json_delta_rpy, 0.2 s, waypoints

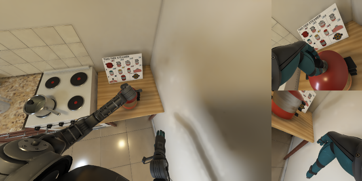R 267 -132 988, 16 -15 -98, 97 20 13, 96, tips 15 -12 123, 21 106 124, 4 106 125, -13 107 122. L 494 237 1054, 0 1 -100, -65 -76 0, 30, tips 16 -23 124, 24 -69 125, 6 -67 125, -10 -40 65. Base. Head 25 63. Camera 217 27 1750, 41 19 -89, 43 -90 0

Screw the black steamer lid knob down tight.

{"right": {"position": {"x": -0.1, "y": 0.1, "z": 0.0}, "index": {"index_x": 0.0, "index_y": -0.1, "index_z": 0.0}, "ring": {"ring_x": 0.0, "ring_y": -0.1, "ring_z": 0.0}}, "left": {"position": {"x": -0.8, "y": -0.2, "z": -0.8}, "rotation": {"roll": -0.1, "pitch": 0.3, "yaw": -15.7}, "grip": 0.14, "thumb": {"thumb_x": 1.0, "thumb_y": -21.9, "thumb_z": -6.0}, "index": {"index_x": -1.0, "index_y": 9.9, "index_z": -3.0}, "middle": {"middle_x": -0.5, "middle_y": 10.0, "middle_z": -4.0}, "ring": {"ring_x": 0.0, "ring_y": 0.0, "ring_z": -2.8}}}
